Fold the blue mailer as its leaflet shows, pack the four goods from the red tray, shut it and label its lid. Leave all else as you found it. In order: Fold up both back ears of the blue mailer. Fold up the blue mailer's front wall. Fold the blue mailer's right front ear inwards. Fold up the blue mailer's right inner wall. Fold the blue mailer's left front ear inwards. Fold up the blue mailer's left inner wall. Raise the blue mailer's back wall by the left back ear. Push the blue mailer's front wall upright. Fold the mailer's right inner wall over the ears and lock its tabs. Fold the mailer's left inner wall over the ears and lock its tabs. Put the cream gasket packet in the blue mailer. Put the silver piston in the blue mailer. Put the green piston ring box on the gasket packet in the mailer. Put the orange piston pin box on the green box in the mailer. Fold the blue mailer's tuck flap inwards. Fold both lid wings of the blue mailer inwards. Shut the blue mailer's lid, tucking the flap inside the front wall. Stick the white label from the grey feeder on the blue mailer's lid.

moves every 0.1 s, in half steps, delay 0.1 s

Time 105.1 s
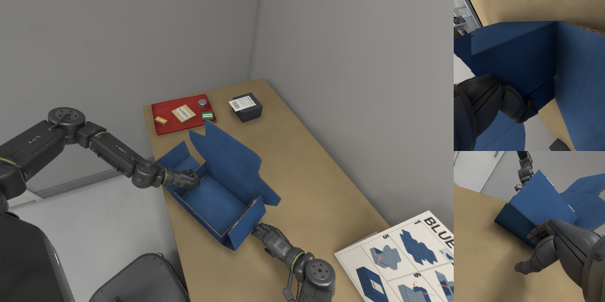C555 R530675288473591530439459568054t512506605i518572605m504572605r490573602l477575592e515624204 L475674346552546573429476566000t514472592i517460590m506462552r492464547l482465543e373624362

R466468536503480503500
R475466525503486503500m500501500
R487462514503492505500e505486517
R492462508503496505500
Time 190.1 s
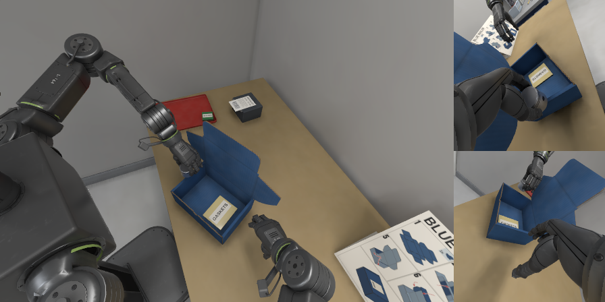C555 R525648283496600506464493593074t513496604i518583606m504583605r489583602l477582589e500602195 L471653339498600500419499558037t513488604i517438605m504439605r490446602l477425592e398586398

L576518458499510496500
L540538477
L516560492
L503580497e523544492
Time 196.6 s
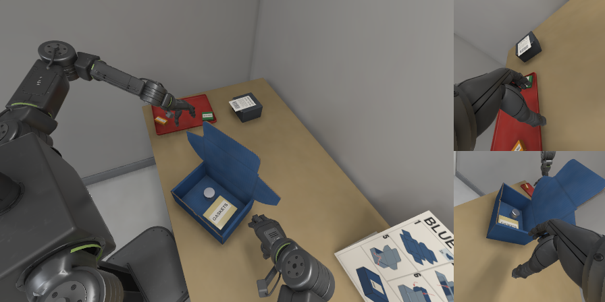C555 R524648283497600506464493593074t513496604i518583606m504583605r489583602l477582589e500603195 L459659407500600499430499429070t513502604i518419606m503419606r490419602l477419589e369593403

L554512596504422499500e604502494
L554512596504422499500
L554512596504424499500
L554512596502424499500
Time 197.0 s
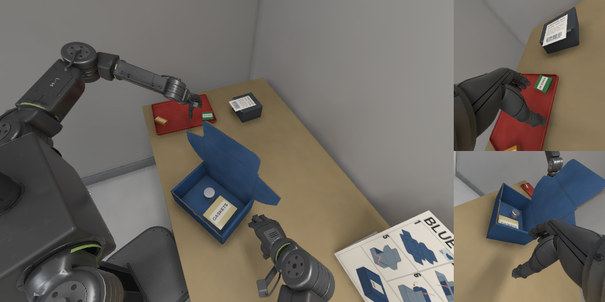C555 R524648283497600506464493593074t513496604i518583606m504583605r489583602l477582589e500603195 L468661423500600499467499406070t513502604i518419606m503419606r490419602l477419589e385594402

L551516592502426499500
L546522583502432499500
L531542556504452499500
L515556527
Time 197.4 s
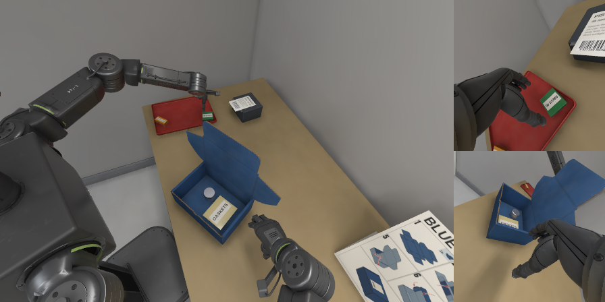C555 R524648283497600506464493593074t513496604i518583606m504583605r489583602l477582589e500603195 L477665438499600499507499400070t513502604i518419606m503419606r490419602l477419589e404599397

L502548508
L498528501
hold
L498502501
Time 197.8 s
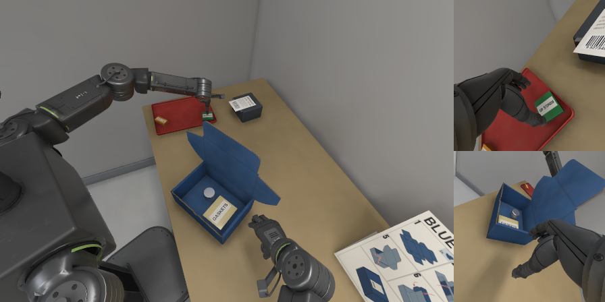C555 R524648282497600506464493593074t513496604i518583606m504583605r489583602l477582589e500603195 L478672440500600500514500401070t513502604i518419606m503419606r490419602l477419589e411605394

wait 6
L496498499
hold
hold
hold
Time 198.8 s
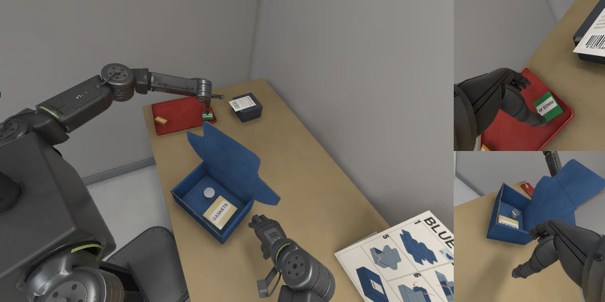C555 R524648282496600506464493593074t513496604i518583606m504583605r489583602l477582589e500603195 L478672440500600500514501401070t513502604i518419606m503419606r490419602l477419589e411606394

L498518499e509506494
L497536497499502498500
L497548497500504500500
L497548497
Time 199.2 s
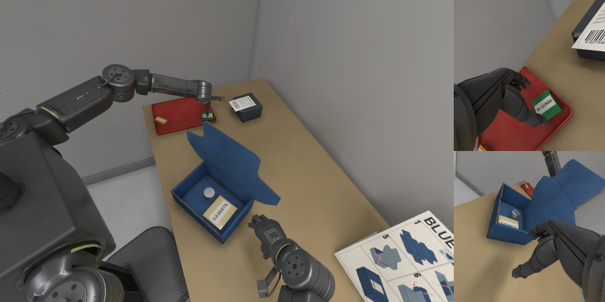C555 R524648282496600506464493593074t513496604i518583606m504583605r489583602l477582589e500602195 L478675440500600500513500401070t513502604i518419606m503419606r490419602l477419589e412606394

L497542497500504500500
L498534499
L498528499
L498524501
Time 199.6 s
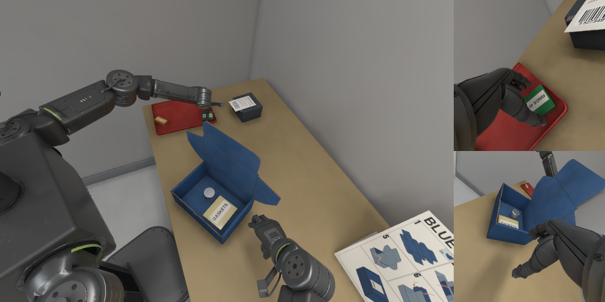C555 R524648282496600506464493593074t513496604i518583606m504583605r489583602l477582589e500602195 L478682440500600500511500401070t513502604i518419606m503419606r490419602l477419589e413611393

L498518499
hold
hold
hold
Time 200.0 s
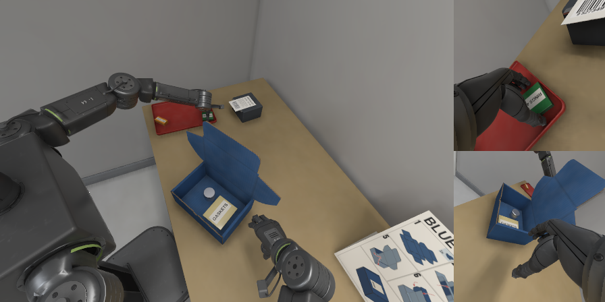C555 R524648282496600506464493593074t513496604i518583606m504583605r489583602l477582589e500602195 L478685440500600501511501401070t513502604i518419606m503419605r490419602l477419589e414613392

Lt500495500i500504500m500505500r500504500l500504502
hold
Lt500495500i500504500r500504500l500504502
Lt500495500i500504500m500505500r500504500l500504501
Lt500495500i500504500m500505500r500505500l500504501
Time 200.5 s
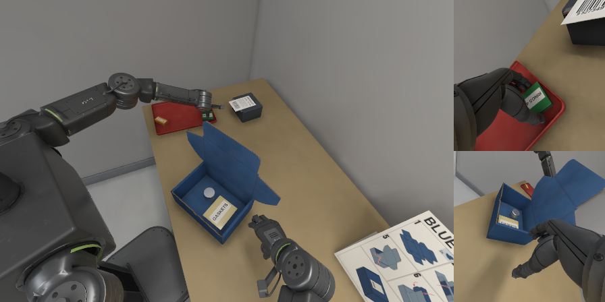C555 R524648282496600506464493593074t513496604i518583606m504583605r489583602l477582589e500602195 L478685440500600501511501401062t513497604i518423606m503422605r490423602l477423591e414613392

Lt500495500i500504500m500505500l500505500
Lt500495500i500504500m500505500r500505500l499502500
Lt500495500i500504500m500505500r500505500l499500499
Lt500495500i500504500m500505500l499498499
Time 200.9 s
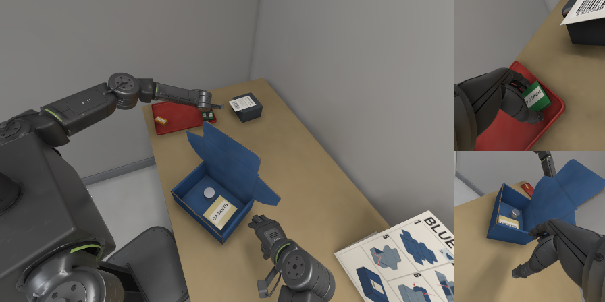C555 R524648282496600506464493593074t513496604i518583606m504583605r489583602l477582589e500602195 L478685440500600500511500401054t513494604i518428605m503427605r490428602l478431593e414613392

Lt500499500i500499500m500505500r499500500l499498498
Li500499500m500500501
Lt500493500i500502500m500501500r500501500l499501498
Lt500486500i500506500m500502500
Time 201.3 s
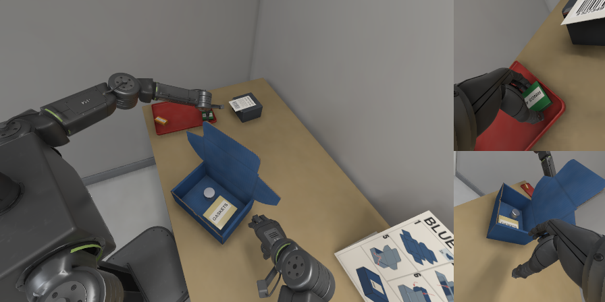C555 R524648282496600506464493593074t513496604i518583606m504583605r489583602l477582589e500602195 L478685440500600501511501401053t513494604i518428605m503429605r489429602l477431592e414613392

Lt500482499i500509500m500504500
Lr500502500
Lm500505499l500501500
Li500508499
hold
L496498501
L496490501
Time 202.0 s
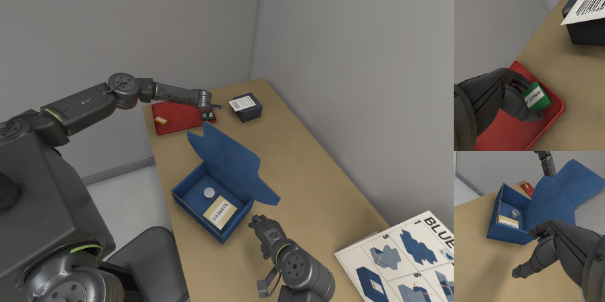C555 R524648282496600506464493593074t513496604i518583606m504583605r489583602l477582589e500602195 L478685440500600500511500401050t513492605i518429605m503429605r489429602l477433591e414613392

L496484501
L498476499
L498466499
L498454499
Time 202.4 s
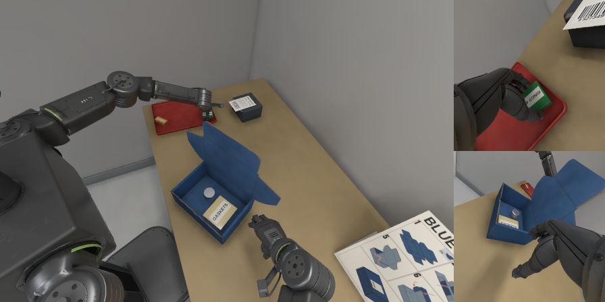C555 R524648283496600506464493593074t513496604i518583606m504583605r489583602l477582589e500602195 L478682440500600500511500401050t513492605i518429605m503429605r489430602l477433591e413612392

L498442499e496464507
L498434499
L496442499
L496462499
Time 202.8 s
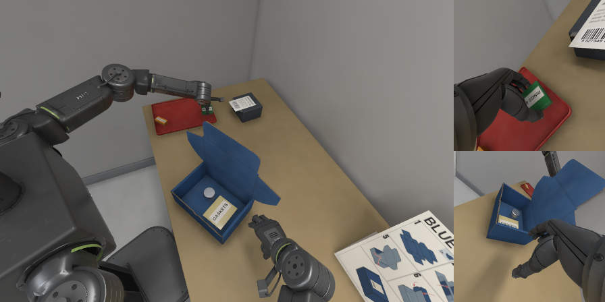C555 R524648282496600506464493593074t513496604i518583606m504583605r489583602l477582589e500603195 L478673440500600501511501401050t513492605i518429605m503429605r489430602l477433591e411606394

hold
hold
hold
hold
L491466488500508500500
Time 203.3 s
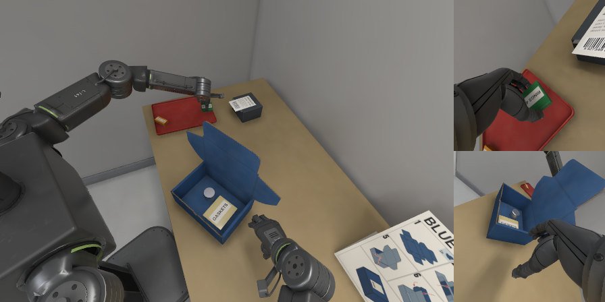C555 R524648283496600506464493593074t513496604i518583606m504583605r489583602l477582589e500603195 L478670440500600500511500401050t513492605i518429605m503429605r489430602l477433591e410604394

L485438473500518500500e463452518
L474436449500536500500e434432525
L463460429500550500500e420440527
L457482414498560501500e414458526
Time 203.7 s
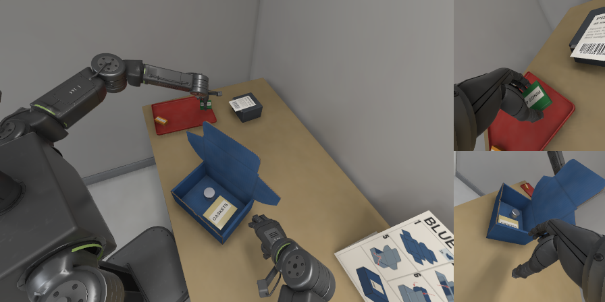C555 R525648283496600506464493593074t513496604i518583606m504583605r489583602l477582589e500602195 L477663436500600501503501400050t513492605i518429605m503429605r489429602l477433591e405597397

L454492409498564501500e405478525
L455492406498566501500e406488520
L453494405498566501500
L455492404498566501500
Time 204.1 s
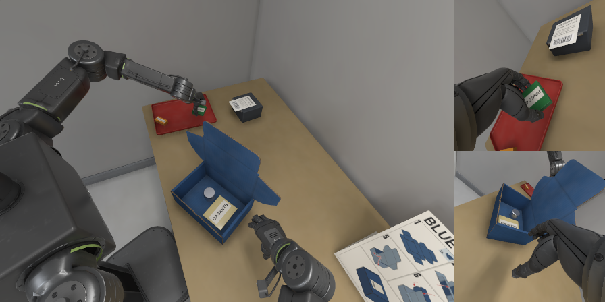C555 R524648282496600506464493593074t513496604i518583606m504583605r489583602l477582589e500603195 L470661422500600501469501405050t513492605i518429605m503429605r489430602l477433591e390592401

L455492404496566501500
L455492406498566501500
L455494406498566501500e434496501
L455494406498566501500
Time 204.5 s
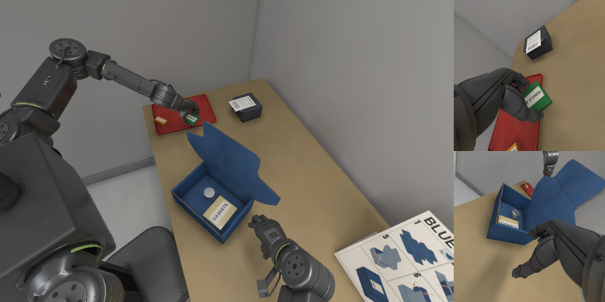C555 R524648282496600506464493593074t513496604i518583606m504583605r489583602l477582589e500603195 L463659407500600501436501423050t513492605i518429605m503429605r489430602l477433591e377591403

L455494406498566501500
L455494406499566502500
L455494406499566502500
L457492406498566501500
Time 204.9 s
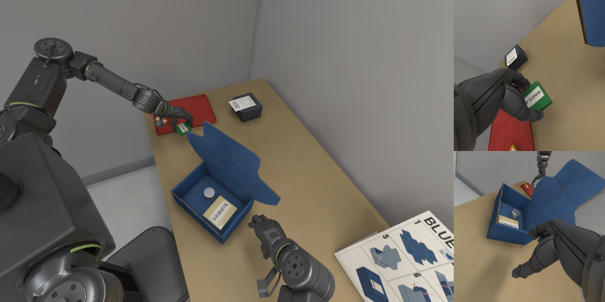C555 R524648283496600506464493593074t513496604i518583606m504583605r489583602l477582589e500602195 L456658392500600501413501451050t513492605i518429605m503429605r489430602l477433591e366591402

L457492406498566501500
L455492406498566501500
L455494406498566501500
L455494406498566501500
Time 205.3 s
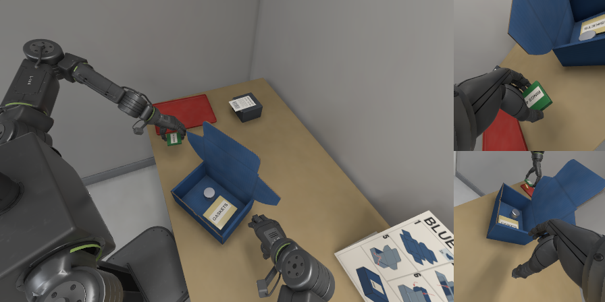C555 R524648283496600506464493593074t513496604i518583606m504583605r489583602l477582589e500602195 L449657376500600501401500487050t513492605i518429605m503429605r489430602l477433591e359592401

L461492407498566501500e487504499
L489494402498560501500e536498505
L525496398498550501500
L567498394498540501500
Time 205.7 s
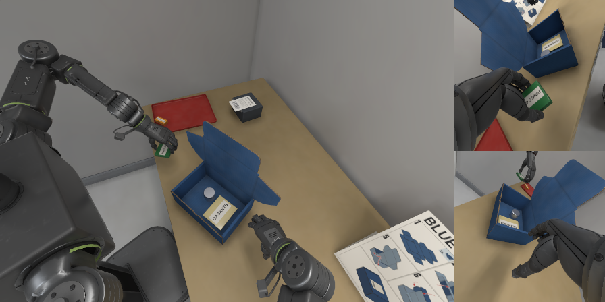C555 R524648283496600506464493593074t513496604i518583606m504583605r489583602l477582589e500602195 L443656361500600501403500523050t513492605i518429605m503429605r489430602l477433591e357592401

L597500390498532501500
L615500385500528500500e692484485
L621500384499526498500e691488465
L623498383499524498500e681494449
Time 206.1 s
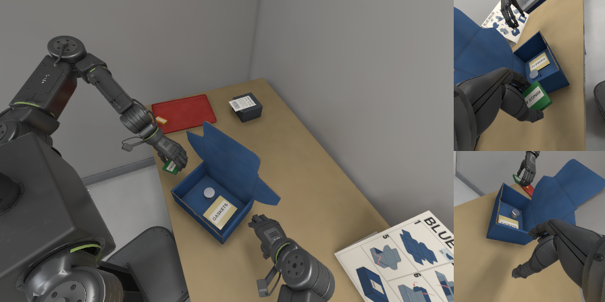C555 R525648283496600506464493593074t513496604i518583606m504583605r489583602l477582589e500603195 L457656344499600501409499542050t513492605i518429605m503429605r489430602l477433591e383589402

L621498384498524499500e665498436
L621498384498524499500e654502423
L618498389498524499500e639508414
L608502398499522496500e620514413
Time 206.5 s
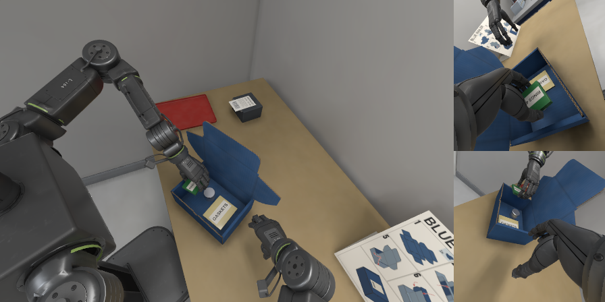C555 R525648282497600506464493593074t513496604i518583606m504583605r489583602l477582589e500603195 L477656326498600501416498554050t513492605i518429605m503429605r489430602l477433591e412588392

L589510415499518496500
L558526444499512496500
L528544472
L508568492
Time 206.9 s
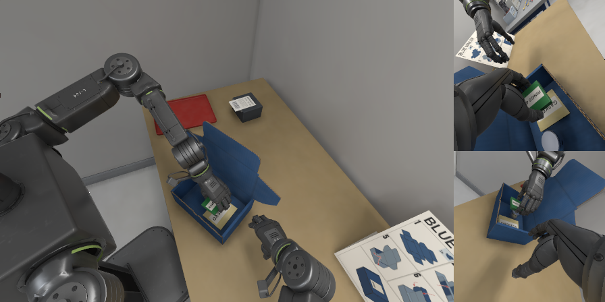C555 R525648282496600506464493593074t513496604i518583606m504583605r489583602l477582589e500603195 L493658311499600501423499563050t513492605i518429605m503429605r489430602l477433591e429590380

L499586498
L498594499e514558490
L498590499
L498572499
